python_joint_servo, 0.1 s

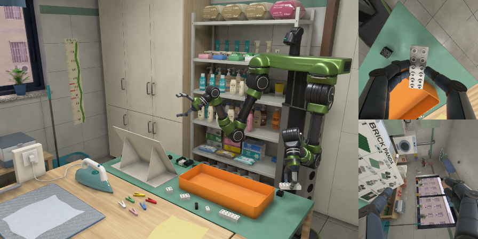R joints 14 17 139 0 -106 0, 608 -354 405, 97 -25 0, 0 0 100, 106, tips 0 -63 146, 12 61 147, -12 61 147. L joints 12 -4 137 -26 -100 -150, 407 337 133, 1 0 -100, 59 81 0, 25, tips 0 19 144, 12 -23 146, -12 -22 147. Torso joints 562. Base. Camera 1526 1113 840, -51 -81 -29, -85 53 0
right.servo_j([0.249, 0.299, 2.430, 0.001, -1.851, -0.001])
right.gripper.move(0.106)
right.move_thumb(0.000, -0.063, 0.146)
right.move_index(0.012, 0.061, 0.147)
right.move_middle(-0.012, 0.061, 0.147)
left.servo_j([0.210, -0.061, 2.396, -0.446, -1.749, -2.625])
left.gripper.move(0.025)
left.move_thumb(0.000, 0.019, 0.144)
left.move_index(0.012, -0.023, 0.146)
left.move_middle(-0.012, -0.022, 0.147)
torso.move(0.562)
base.move(0.000, 0.000, 0.000)

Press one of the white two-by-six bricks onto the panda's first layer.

right.servo_j([0.249, 0.300, 2.430, 0.001, -1.852, -0.001])
left.servo_j([0.210, -0.059, 2.395, -0.447, -1.753, -2.627])
left.gripper.move(0.010)
left.move_thumb(0.000, -0.010, 0.130)
left.move_index(0.012, 0.003, 0.136)
left.move_middle(-0.012, 0.005, 0.136)
